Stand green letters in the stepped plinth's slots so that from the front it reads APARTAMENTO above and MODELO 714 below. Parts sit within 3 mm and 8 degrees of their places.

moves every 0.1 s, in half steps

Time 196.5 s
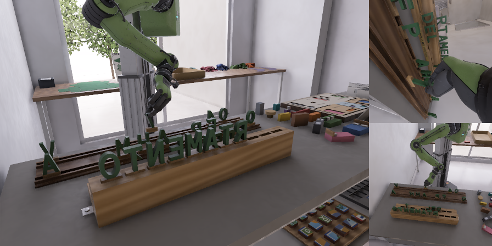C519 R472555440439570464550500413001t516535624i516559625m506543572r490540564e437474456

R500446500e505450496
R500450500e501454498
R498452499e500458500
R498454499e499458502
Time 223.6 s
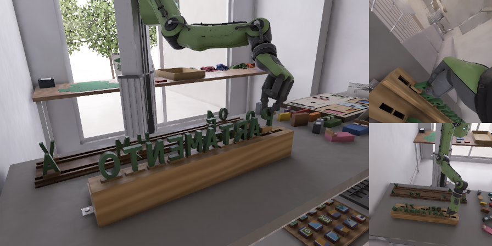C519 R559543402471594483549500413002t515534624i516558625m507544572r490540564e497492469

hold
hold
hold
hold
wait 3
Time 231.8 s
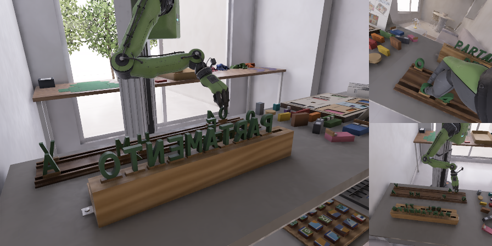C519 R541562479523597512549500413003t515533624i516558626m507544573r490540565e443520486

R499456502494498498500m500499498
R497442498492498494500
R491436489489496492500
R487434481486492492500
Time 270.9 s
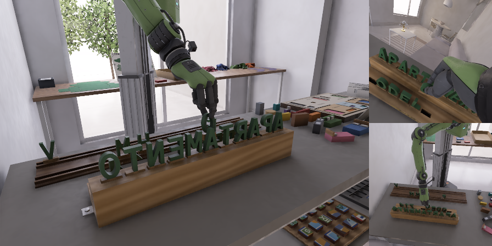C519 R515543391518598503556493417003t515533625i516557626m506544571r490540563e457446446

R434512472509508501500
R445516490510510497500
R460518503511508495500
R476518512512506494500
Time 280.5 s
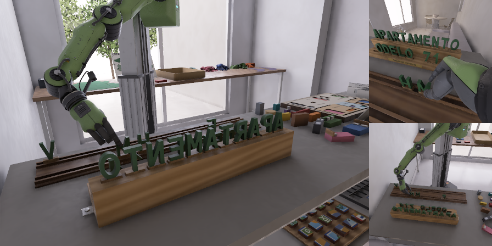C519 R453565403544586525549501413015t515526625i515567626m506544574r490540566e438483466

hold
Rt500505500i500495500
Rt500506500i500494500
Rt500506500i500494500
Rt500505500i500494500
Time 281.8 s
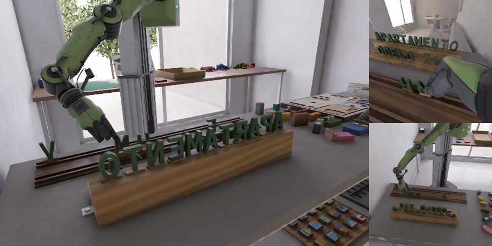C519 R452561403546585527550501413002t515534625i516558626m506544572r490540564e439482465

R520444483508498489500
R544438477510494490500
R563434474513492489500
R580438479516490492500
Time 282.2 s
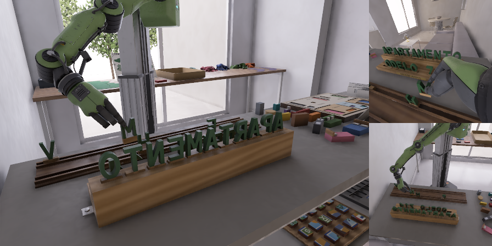C519 R459550399551579534553503415002t515534625i516558626m506544572r490540564e441476460

R591446484518488496500
R600458492517490500500
R604466497514490505500
R608476502510492507500
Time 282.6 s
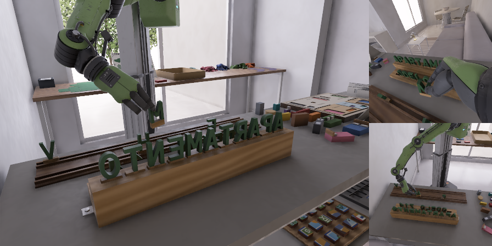C519 R482538397547573549560514421002t515534625i516558626m506544572r490540564e445465453

R608484507506494509500
R609490510502496511500
R608494515497498510500
R607496519494500508500
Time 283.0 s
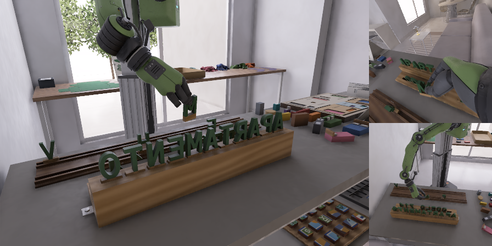C519 R506536399540575552562520424002t515534625i516558626m506544572r490540564e452455448

R607498524491502509500
R602500527488504506500
R596498531486506502500
R587496534486508499500
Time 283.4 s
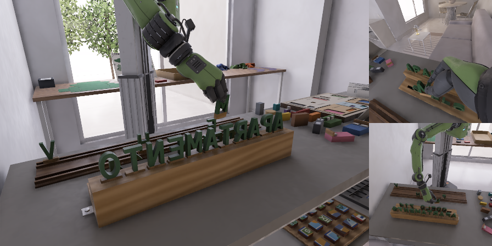C519 R528536405538581545559517421002t515534625i516558626m506544572r490540564e460447446

R578494535486510499500
R572490538486510499500
R564486537484510498500
R559484538482510497500
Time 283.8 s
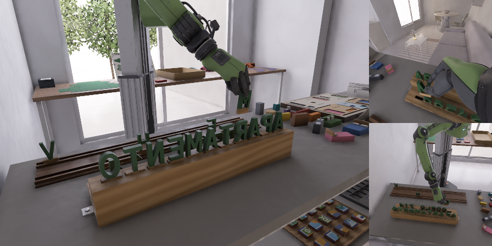C519 R544534413541585533553508416002t515534625i516558626m506544572r490540564e464443445

R549480538484510498500
R527486524491506499500
R509494509
hold
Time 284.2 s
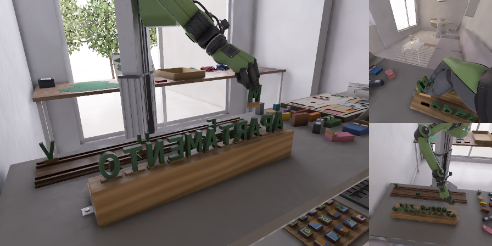C519 R551531418543587525549500413002t515534625i516558626m506544572r490540564e467441444

hold
hold
hold
hold
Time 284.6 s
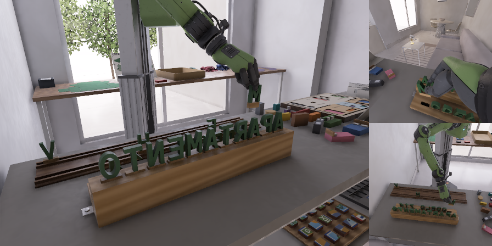C519 R551531418543587525549501413002t515534625i516558626m506544572r490540564e467441444

hold
R500500497503504492500
R500500497507508488500
R498500499504506491500
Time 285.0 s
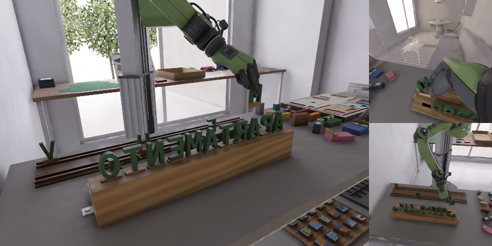C519 R551531417548584526547501412002t515534625i516558626m506544572r490540564e463444445

hold
hold
hold
hold
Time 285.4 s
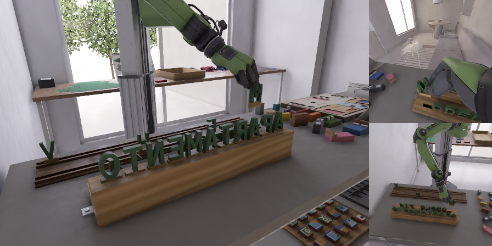C519 R551531417549583526546500411002t515534625i516558626m506544572r490540564e462445445

hold
hold
R499502502
R500514500e500514500
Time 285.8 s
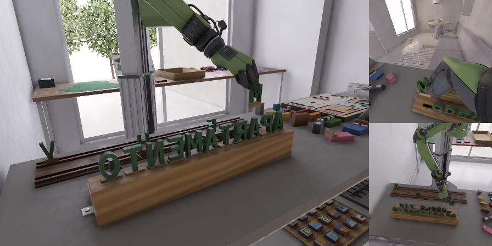C519 R551532417550583526546500411002t515534625i516558626m506544572r490540564e462445445

R500530500e501530498
R500544500e500542500
R503554500e494552501
R503554500e493554502
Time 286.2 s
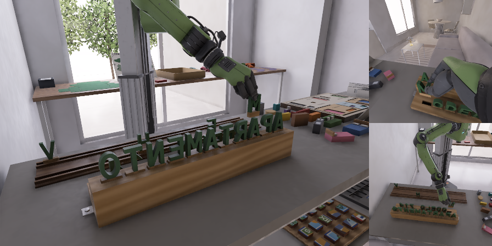C519 R550540418550583526546500411002t515534625i516558626m506544572r490540564e462454445

R503550500e497548500
R506550499e499546502
R506550499e500544500
R507548498e500542500
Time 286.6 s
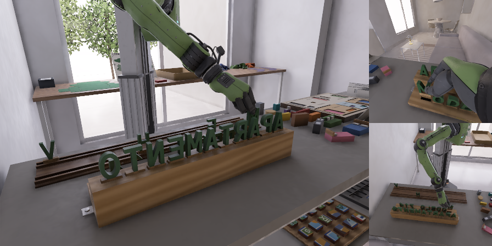C519 R550549418550583525546500411002t515534625i516558626m506544572r490540564e461465445

R507544498e504538498
R506534499e510530497
hold
hold
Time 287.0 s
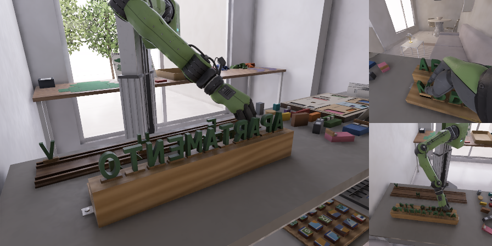C519 R551558417549583526546500411002t515534625i516558626m506544572r490540564e462471445

hold
hold
hold
R500502500
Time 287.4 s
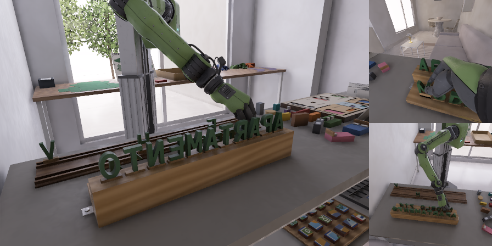C519 R551557417549583526546500411002t515534625i516558626m506544572r490540564e462471445

hold
hold
hold
R500504500
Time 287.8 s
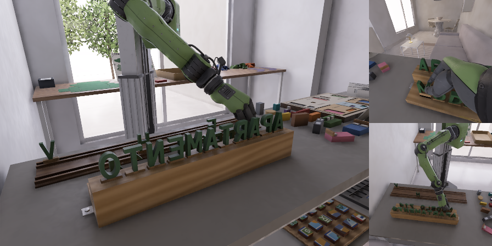C519 R551557417550583526546500411002t515534625i516558626m506544572r490540564e462471445

R500512500e503510500
R500516500e503516500
R502512501e501512498
hold
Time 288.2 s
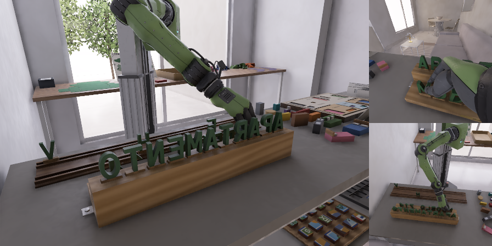C519 R551560417549583526546500411002t515534625i516558626m506544572r490540564e462474445

hold
hold
hold
hold
R500504500
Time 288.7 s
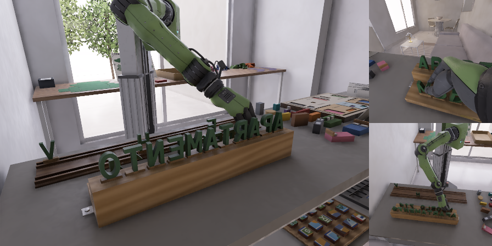C519 R551560418549583526546500411002t515534625i516558626m506544572r490540564e462474445

R500510500
R500512500
hold
hold
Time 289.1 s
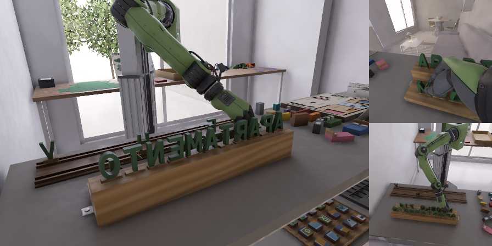C519 R551562417550583526546500411002t515534625i516558626m506544572r490540564e462476445

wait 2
Rt500501500i500499500
Rt499500500i500500501
Rt500498500i500501500
Rt500497500i500502499
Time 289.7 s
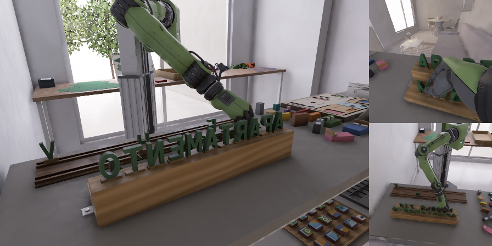C519 R551562417550583526546500411003t515533625i516559627m506544572r490540564e462476445

Rt500496500i499504499
Rt500493500i499509500m500500501r500500501
Ri499509500
Ri500506500m500500501r500500502
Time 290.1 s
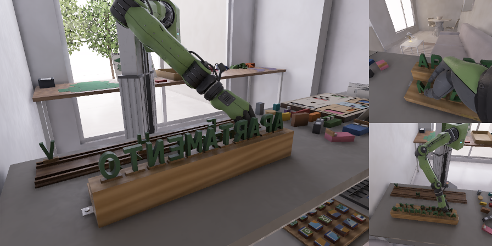C519 R551562417550583526546500411012t515527625i515564626m506544573r490540564e462476445

Rm500500501
hold
Ri500500499
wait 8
R500496500
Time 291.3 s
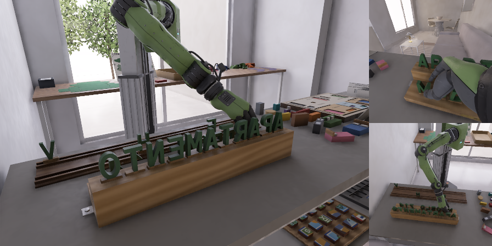C519 R551562417550583526546500411016t515525625i515568625m506544574r490540566e462476445

R500486500e500486500
R500474500e500472500
R499462502e503462500
R499450502e504452498
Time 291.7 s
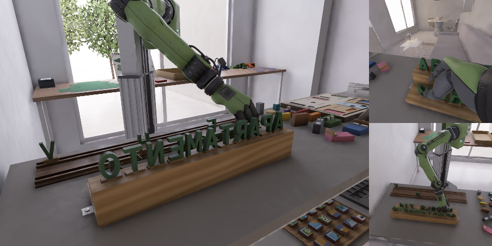C519 R551557417549583526546500411016t515525625i515568625m506544574r490540566e463471445

R499444502e506448499
R496446502e504452498
R496448502e503454500
R495450504e500456500
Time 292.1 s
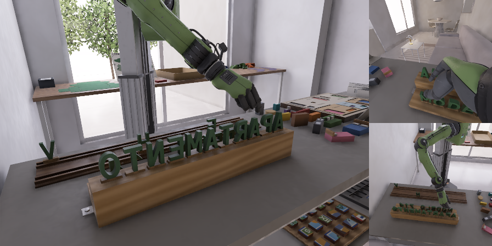C519 R552546417549583526546500411016t515525625i515568625m506544574r490540566e463460445

R493450502e500456500
R493450502e500456500
R495448504e503454500
R495450504e500456500
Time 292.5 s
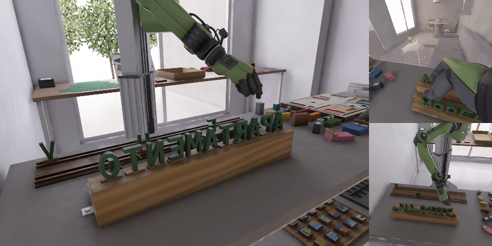C519 R551536417549583526546500411016t515525625i515568625m506544574r490540566e463450445

R495450504e500456500
R493456502e497460500
R494468501e494468501
R496484502e496484502
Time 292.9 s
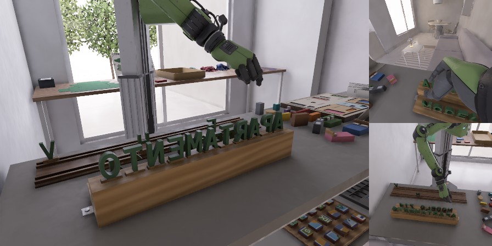C519 R551527417549583526546500411016t515525625i515568625m506544574r490540566e462441445

hold
hold
hold
hold
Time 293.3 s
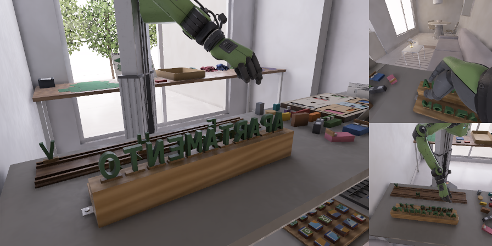C519 R551527417549583526546500411016t515525625i515568625m506544574r490540566e462441445

hold
R500498500
hold
hold
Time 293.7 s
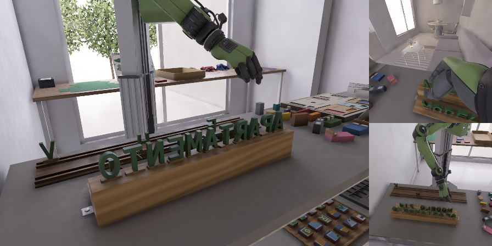C519 R551527417549583526546500411016t515525625i515568625m506544574r490540566e462441445

hold
hold
hold
hold
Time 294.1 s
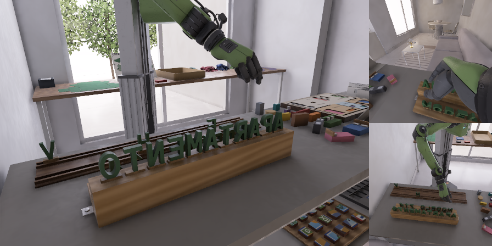C519 R551527417549583526546500411016t515525625i515568625m506544574r490540566e462441445

done
